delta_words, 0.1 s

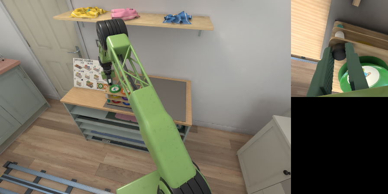R -319 762 955, 0 100 0, 95 0 30, 21. Base. Camera 921, 0 69 72, 100 0 0

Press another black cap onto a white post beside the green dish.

R down 2 near 1 open 13 B500500500
